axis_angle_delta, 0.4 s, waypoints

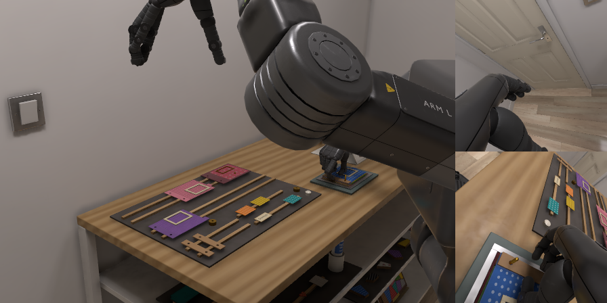R 107 -656 26, -2 2 -100, 65 76 0, 15, tips 17 26 107, 17 68 108, 6 43 73, -10 41 62, -21 38 57. L 466 81 531, 0 0 -100, -100 0 0, 96, tips 15 12 123, 21 -106 124, 4 -106 125, -13 -107 122, -28 -104 102. Base. Camera 331 787 646, 8 -93 -35, -100 -9 0

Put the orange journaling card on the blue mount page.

right position: 0.0 0.0 2.9; rotation: -0.66 0.75 0.05 0.6; gripper: 1.6; thumb: 0.0 0.0 0.0; index: 0.0 0.0 0.0; middle: 0.0 0.0 0.0; ring: 0.0 0.0 0.3; little: 0.0 0.0 0.3
left position: 0.1 0.0 0.0
base: 0.0 0.0 0.0
